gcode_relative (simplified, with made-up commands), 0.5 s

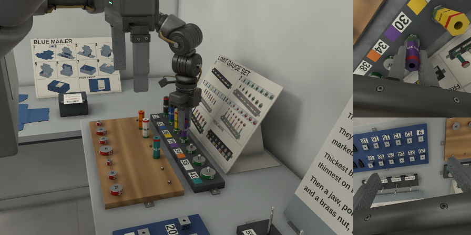R 309 -155 386, 0 0 -100, 0 100 0, 110. L 600 236 68, 0 0 -100, 91 42 0, 20. Base. Camera 172 -653 540, 37 83 -41, 92 -40 3

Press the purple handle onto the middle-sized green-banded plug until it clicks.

T2 G91 G1 X-0.9 Y0.4 Z4.6 A0.1 B-0.2 C0.0 S31.8
